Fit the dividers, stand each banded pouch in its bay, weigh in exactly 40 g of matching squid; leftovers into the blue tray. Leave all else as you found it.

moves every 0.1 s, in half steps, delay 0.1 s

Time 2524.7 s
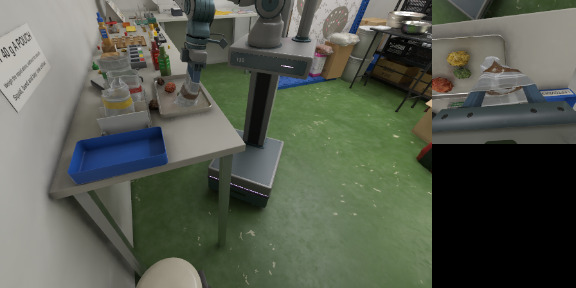C541 R482578412484598494535500406066e462501497

hold
hold
hold
hold
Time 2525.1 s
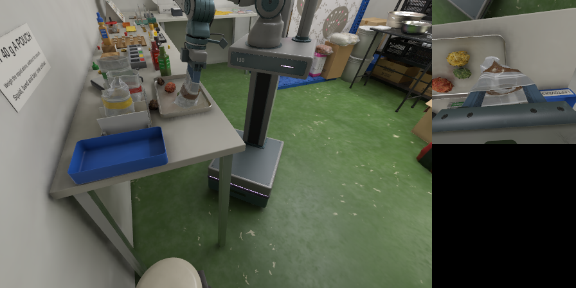C541 R482578412484598494535500406066e462501497

hold
R506482479501486504500
R513466458504472507500
R514466452505464510500e505474447
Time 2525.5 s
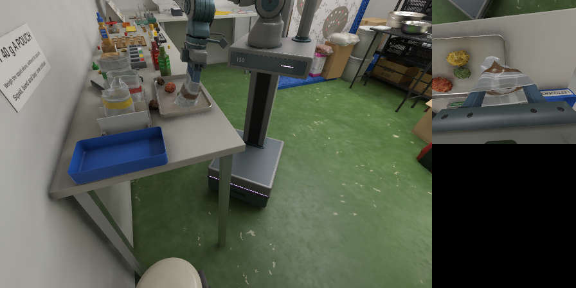C541 R482577411483598494537500407066e462501496

R511480462507464512500e504486453
R504490472508464515500e503490461
R503496476509464513500
R502502480509462513500
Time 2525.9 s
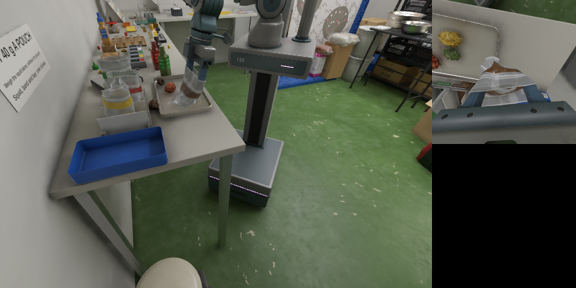C541 R484572403476597493559509420066e463497486

R501502482508462515500
R504504480510464515500e503494468
R504504478510464515500
R502504478509464513500
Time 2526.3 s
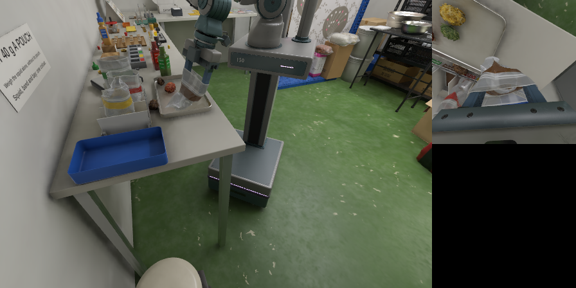C541 R485572399469595492577520439066e464494479

R502504480509464513500
R502502480508464515500e507490475
R502504480510464515500e505496476
R504506480508462515500
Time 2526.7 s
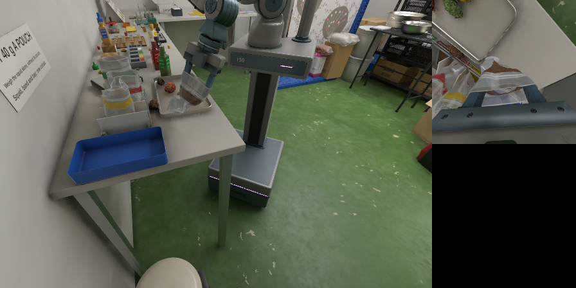C541 R485573394462592489587531462066e466492474

R503508482508464515500
R503510482510464515500
R501510482511466518500e509494469
R501516484510468522500e508500465
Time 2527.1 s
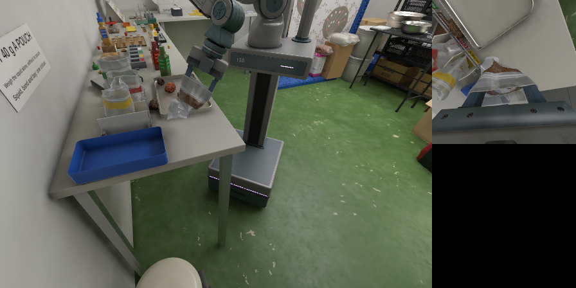C541 R486575391456589485590542487066e467491469

R500520485512472524500e511504457
R502524486511472526500
R502526486510472528500
R501530490508474528500
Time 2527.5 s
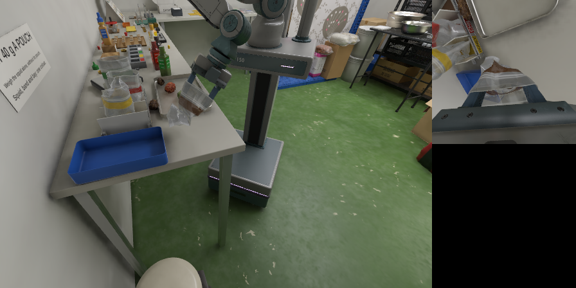C541 R486578387446582481582556510066e469491461

R499534489508478529500e513520450
R498546493502486530500e510540447
R497552495494494527500e510552447
R498536499492500519500
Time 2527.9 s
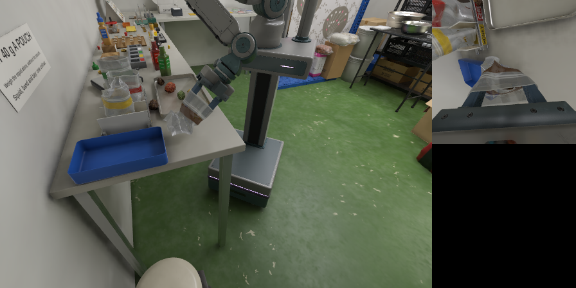C541 R486586385434571475566571524066e472495451

hold
hold
hold
hold
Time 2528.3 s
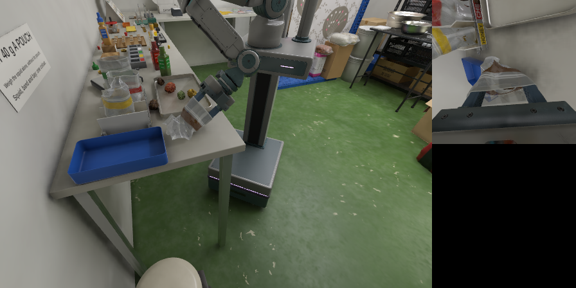C541 R485590385428564473560577522066e473500446

hold
hold
hold
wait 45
R510516503499500502497
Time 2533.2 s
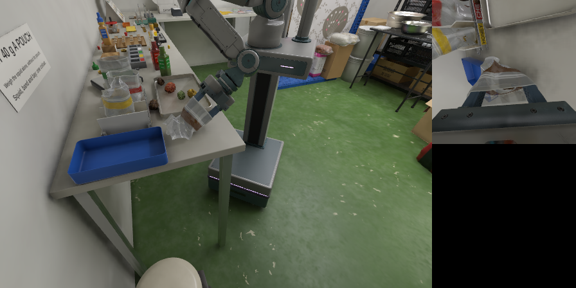C541 R485590385428564473560577522066e473500446

R517534505499500504500
R523542507498500506497e504542472
R524536509
R541514516499500502497
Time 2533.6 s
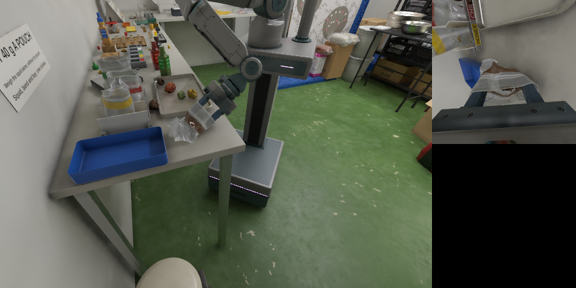C541 R487594386427563472559578522061e474505442

R560500524501500498497
R562486523498506491497
R548472521492514485500
R527468514487520480497e501470511
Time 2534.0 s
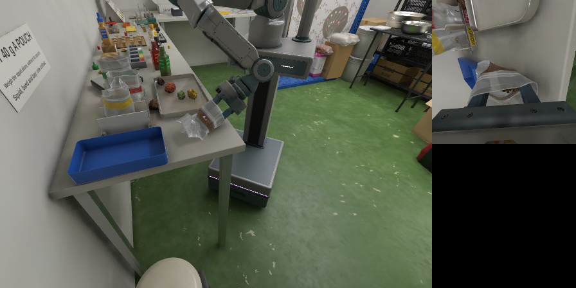C541 R498595389427562472559578519053e476507437

R512468508483524478507
R503468503484526476500
R501470504485526475500
R499472504482526476500
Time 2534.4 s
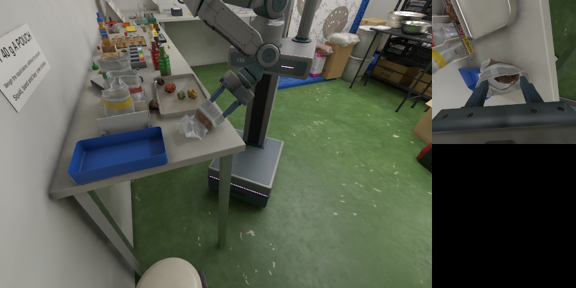C541 R501588391432570477572570501060e475502441

R499472502482526476500e476500547
R498472501482526476500e475504549
R494474500484526476500e477504548
R492478500486528477500e481504542
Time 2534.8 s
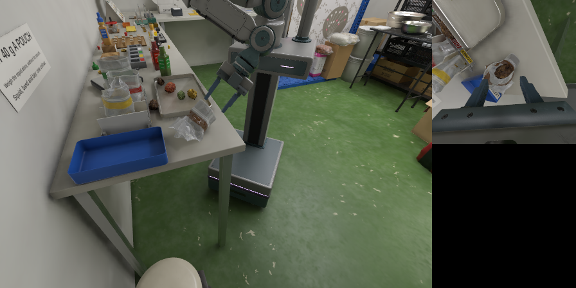C541 R501583392441578480581555479060e470501451

R488480498490530478500e485506537
R482482497492532479500e486506533
R478486496494532479500e486508531
R476488495496532480500e488512528
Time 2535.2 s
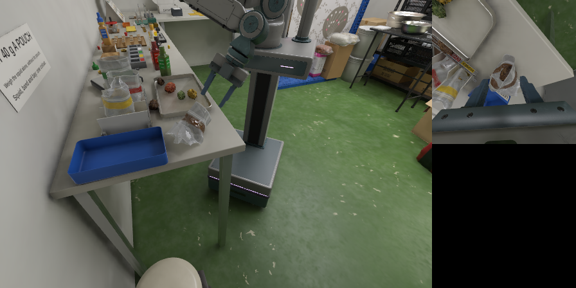C541 R499579392449584483582542461060e467502459

R476488495496532480500
R475488495496532480500
R475488493494532479500
R475488493494534479500e491516522
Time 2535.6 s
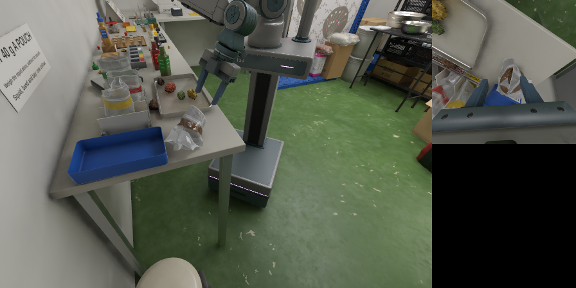C541 R494576391460591492575527439060e465504464

R477486493494534479500e491518522
R476488495496532480500e492520521
R477488493496532480500
R477488493496532480500
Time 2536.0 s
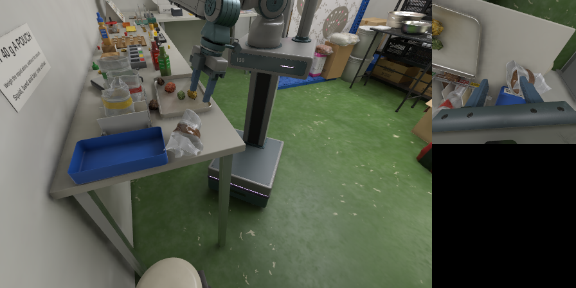C541 R490574389471596496563516424060e463508468

R478488491494534479500
R475486493494534479500
R478486491496530480500
R487492494498518487500
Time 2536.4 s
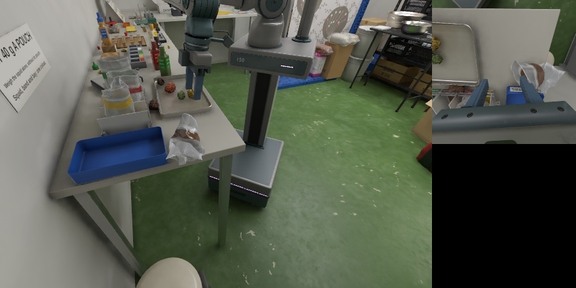C541 R485571388486599497542504409060e462510472

hold
R500500500
hold
hold
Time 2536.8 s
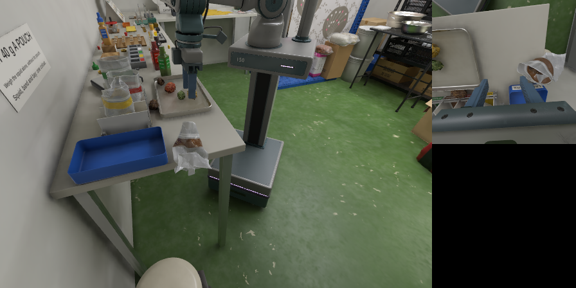C541 R483570387492600497535500406060e462511473

hold
hold
hold
hold
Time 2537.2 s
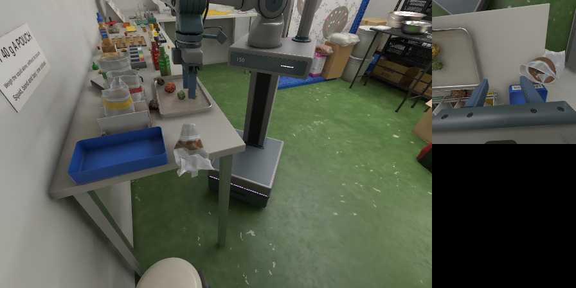C541 R483570387492600497535500406060e462511473

hold
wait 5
R500502494501486502540e501510490
R500504485503470505500
R500508479505462506500
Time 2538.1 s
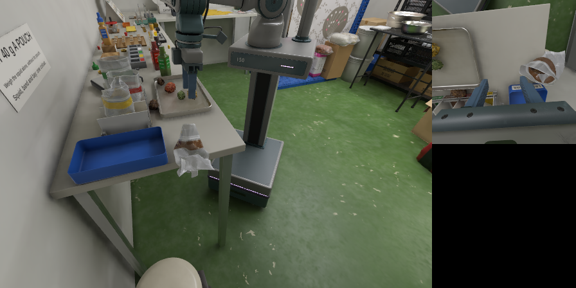C541 R483570386491600497538501407069e462511472

R500506479505460506500
R499506481505460506500
R499506481505462506500e503504482
R499506481505462506500
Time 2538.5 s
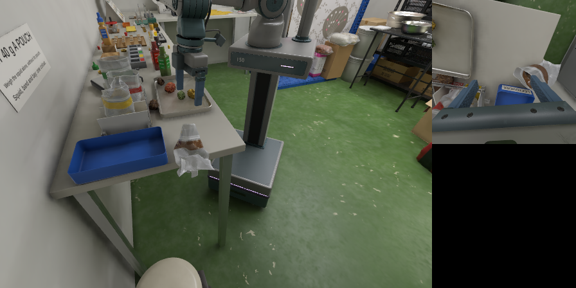C541 R483571382488599498562505422100e463511468

R499506481505462506500
R499506481505460506500
R502506480503460505500
R500506479503462505500e505504483
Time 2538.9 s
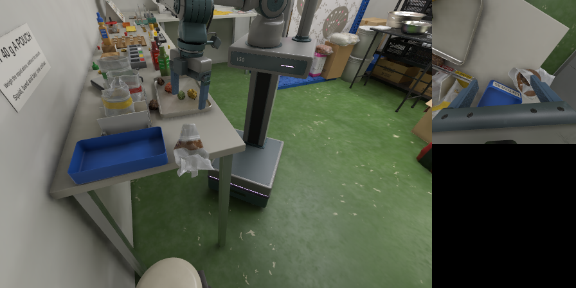C541 R483572378486599497580510442100e464511464

R499506481505462506500e506506481
R502508480505462506500e505504483
R502506480505462506500e505502485
R499506481505462506500
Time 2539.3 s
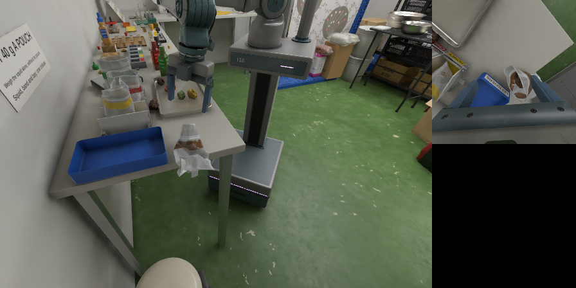C541 R483574374483598496593514466100e465512460

R499508483505462506500
R499510483503460505500
R501514484503462505500
R498542479503472505500e503526482
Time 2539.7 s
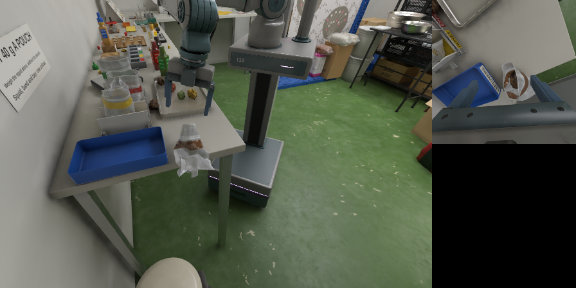C541 R483576370481598494598518493100e466511458

R497570474503482503500e505546476
R497582476
R494570486
R498540493
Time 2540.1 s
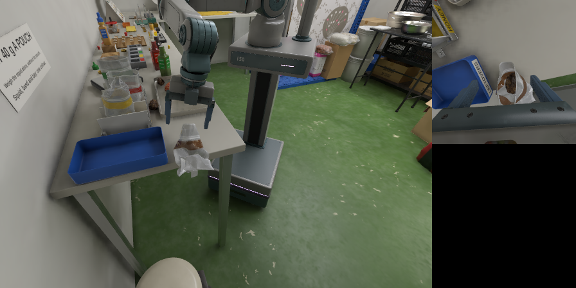C541 R482587366481598493598520508100e467518453

hold
hold
R500500500500500500497
R500500500
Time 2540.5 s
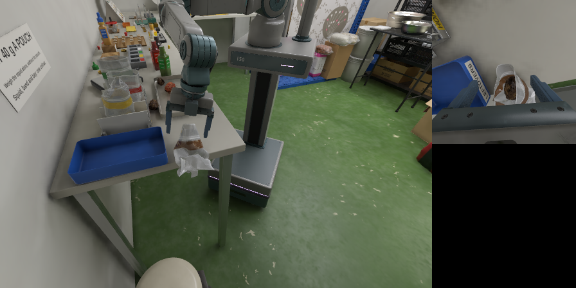C541 R482592365480598493598520508100e467521452

R500500500500500500497
hold
R500498500500500500497
hold
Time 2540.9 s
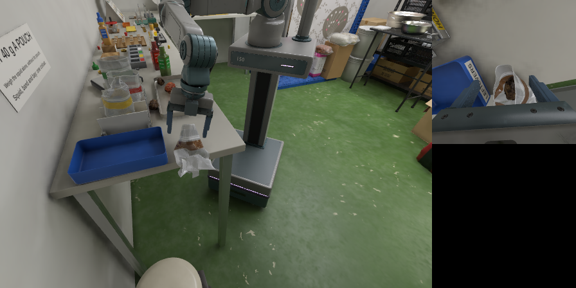C541 R482592365480598493598520508094e467521452

R500500500500500500497
hold
R500500500500500500497
hold
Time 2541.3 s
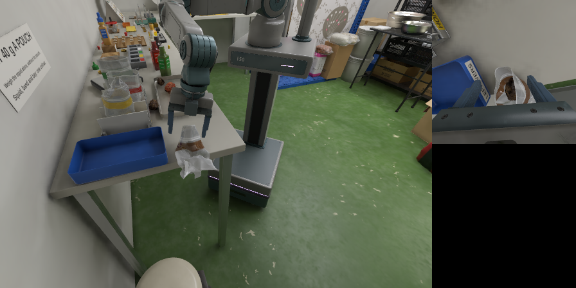C541 R482592365480598493598520508088e467521452

R500500500500500500497
hold
R500500500500500500497
hold
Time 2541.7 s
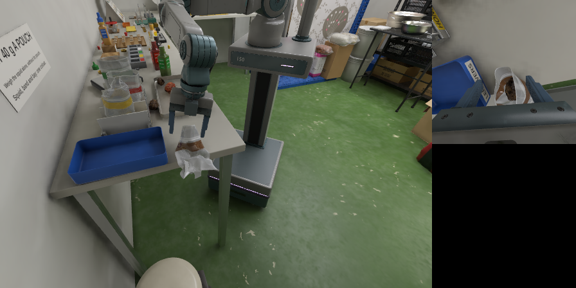C541 R482592365480598493598520508082e467521452

R502500501500500500497
hold
R500500500500500500497
hold
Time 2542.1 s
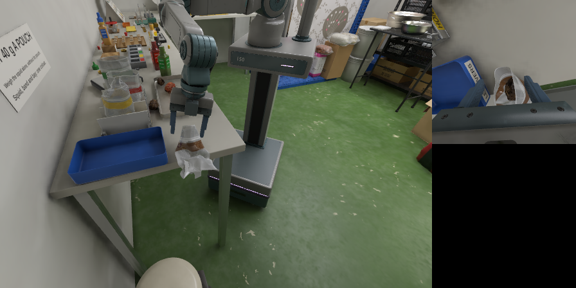C541 R482592365480598493598520508076e467521452

R500500500500500500497
hold
R500500500500500500497
hold
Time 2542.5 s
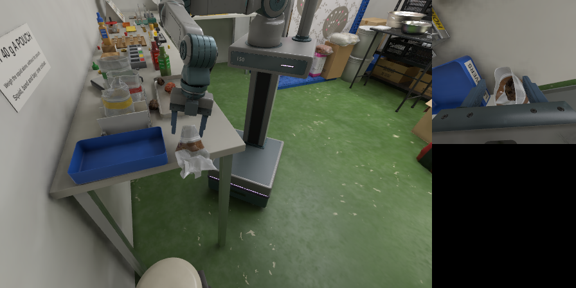C541 R482592365480598493598520508070e467521452

R500500500500500500497
hold
R500500500500500500497
hold
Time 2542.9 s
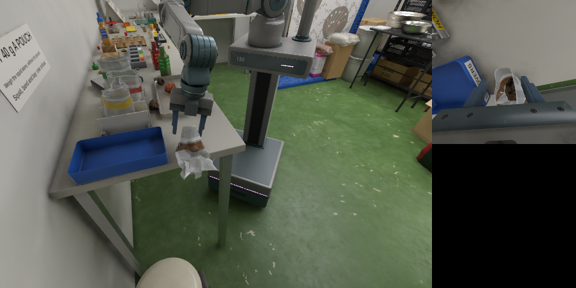C541 R482593365480598493598520508064e467521452

R500498500500500500497
hold
R500500500500500500497
hold
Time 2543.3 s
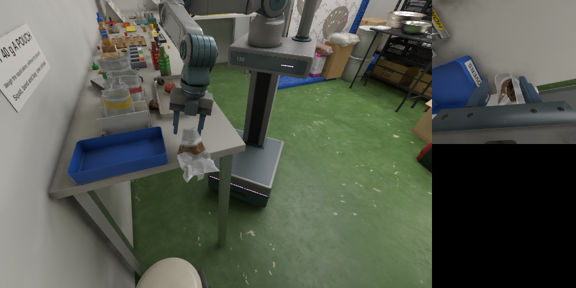C541 R482592365480598493598520508058e467520452

R500500500500500500497
hold
R500500500500500500497
hold
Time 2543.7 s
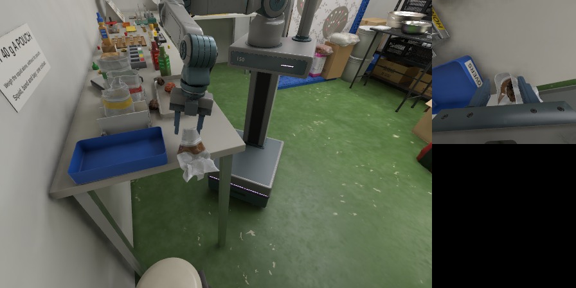C541 R482592365480598493598520508052e467520452

R499500502500500500497
hold
R500500500500500500497
hold
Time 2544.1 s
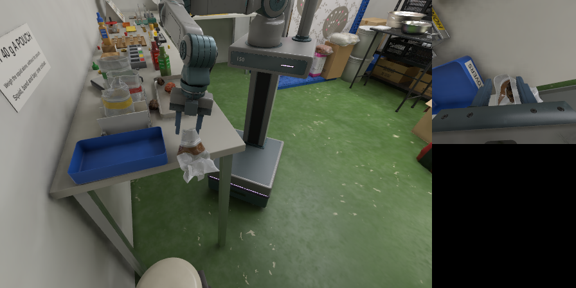C541 R482592365480598493598520508046e467520452

R500500500500500500497
hold
R500498500500500500497
hold
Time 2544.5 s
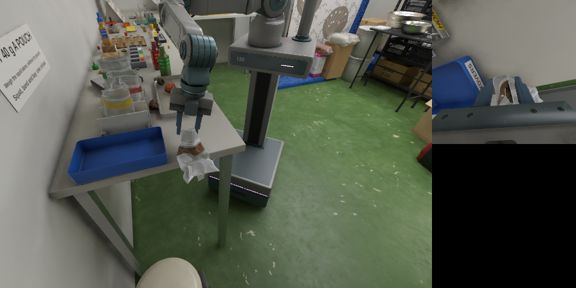C541 R482592365480598493598520508040e467520452

R500500500500500500497
hold
R500500500500500500497
hold
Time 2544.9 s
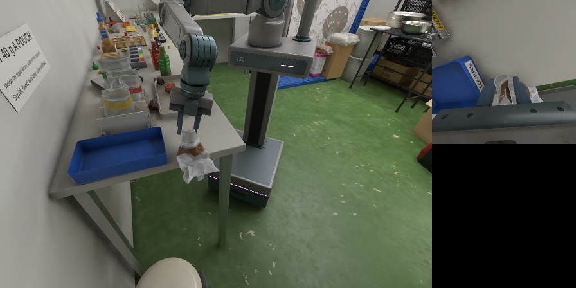C541 R482592365480598493598520508034e467520452

R502500501500500500497
hold
R500500500500500500497
hold
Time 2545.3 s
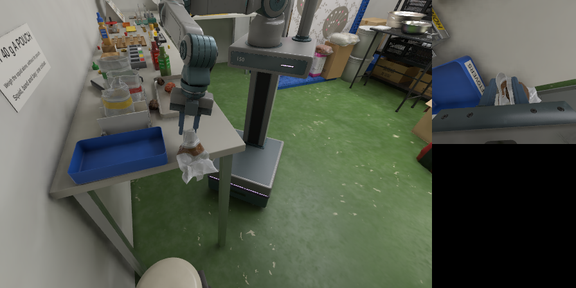C541 R482592365481598493598520508028e467520452

R500500500500500500497
hold
R500500500500500500497
hold
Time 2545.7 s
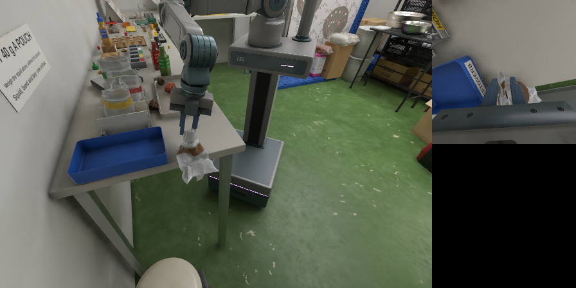C541 R482592365481598493598520508022e467520452

R500500500500500500497
hold
R500500500500500500497
R500494508
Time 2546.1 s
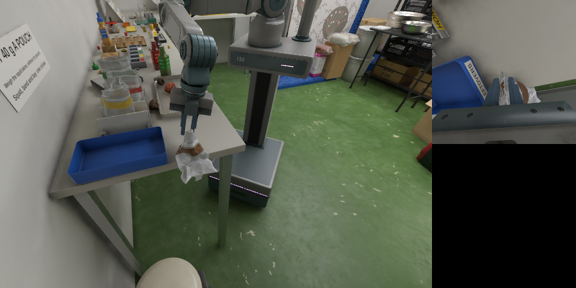C541 R482592365481598493598520508016e467520452

R499482523498500499497e491492522
R500470544e483488543
R501468567500500500497e480482561
R504472578e478480573
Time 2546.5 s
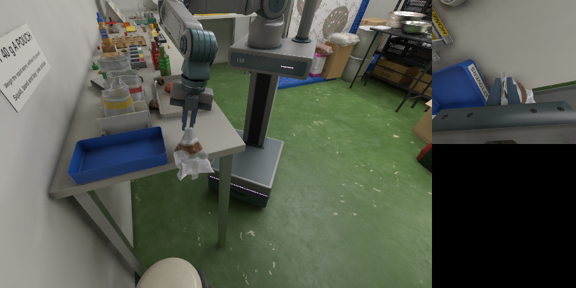C541 R482590369481598492598520508010e466519456

R506486585502500501497e482484574
R504488576500500500500e486484567
R504496564e489492557
R505496541e492498539
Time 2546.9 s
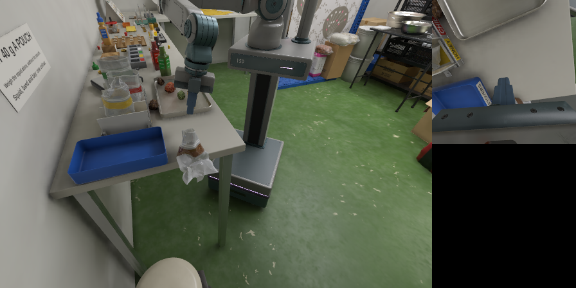C541 R483586385480598492598520508000e462515471

R503500520
hold
hold
R500500500
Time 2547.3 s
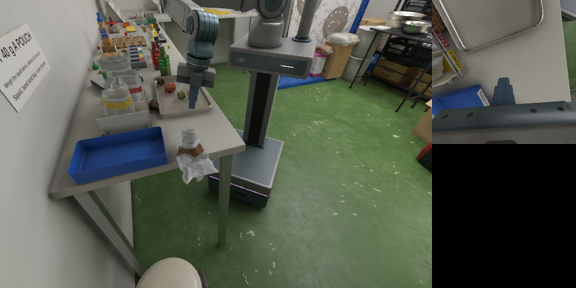C541 R483585391480598492598520508000e461515476

hold
hold
hold
hold
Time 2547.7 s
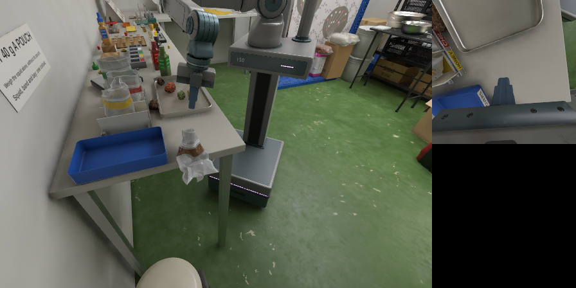C541 R483585391480598492598520508000e461515476

R501498498500500500540
R502486486496500499540
R502470471493498496540
R505456454488496492540
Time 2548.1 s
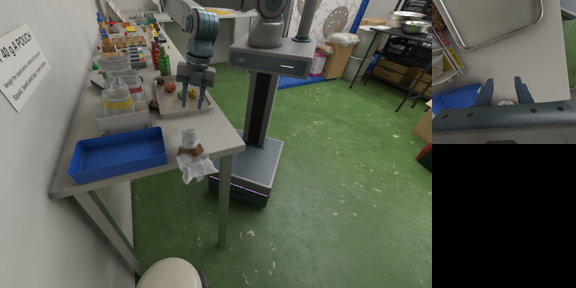C541 R484583389481598491598520508052e461515476

R511452436486496492540e505496476
R518464411482494490521e506514460
R523484394481492488500e511526443
R519518401483494489500e510538445
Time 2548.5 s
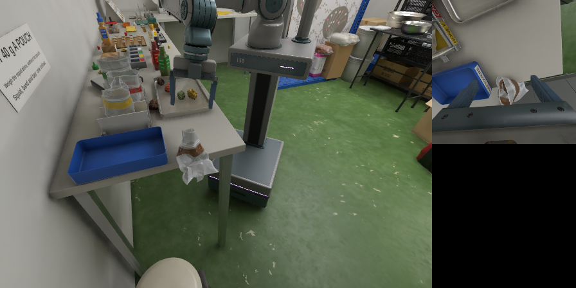C541 R486575375488597480599514510101e462514471

R513550420486496492500e510548451
R505566447
R499576468496498499500e509550476
R497562482e506542485
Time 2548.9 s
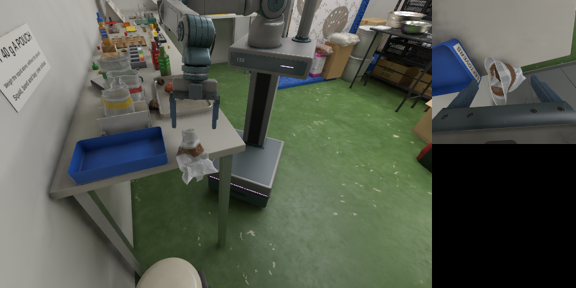C541 R489585360494596472599509511101e464522460

R497552489500500500497
R497550489500500500497
R496548486499500502497
R497536491
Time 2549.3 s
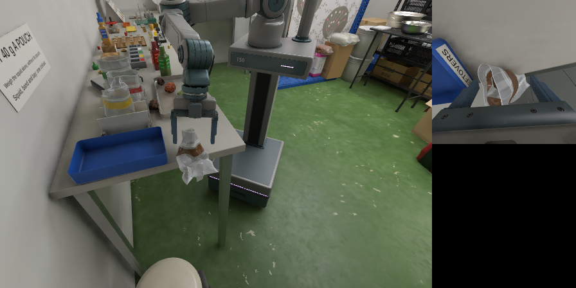C541 R488596357494596472599509512095e466529457

R499514496500500500497
hold
R499498502500500500497
hold
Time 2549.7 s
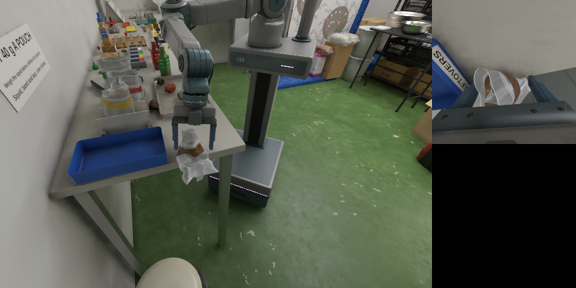C541 R488599356494596472599510512089e466531456

R500500500500500500497
hold
R502500501500500500497
hold
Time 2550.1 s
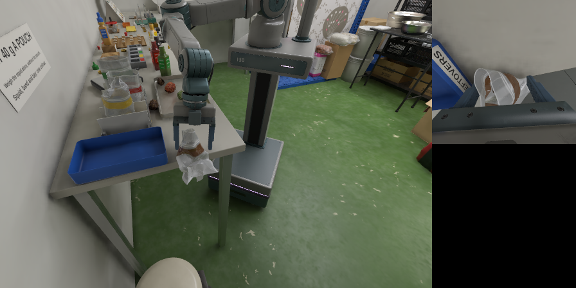C541 R488599356494596472599510512083e466531456

R500500500500500500497
hold
R500500500500500500497
hold
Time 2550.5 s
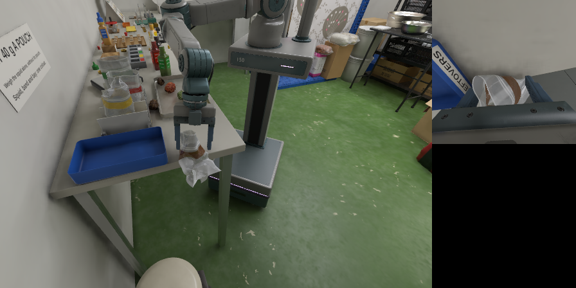C541 R488599356494596472599510512077e466531456

R500500500500500500497
R500500500
R500500500500500500497
hold
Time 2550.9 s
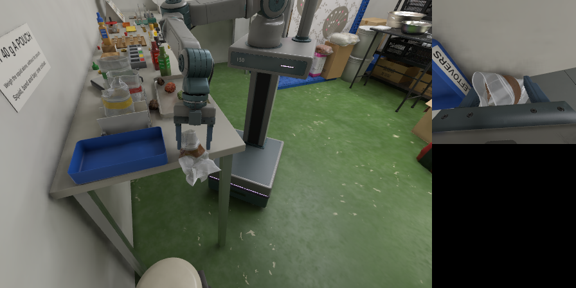C541 R488599356494596472599510512071e466531456

R500500500500500500497
hold
R500500500500500500497
hold
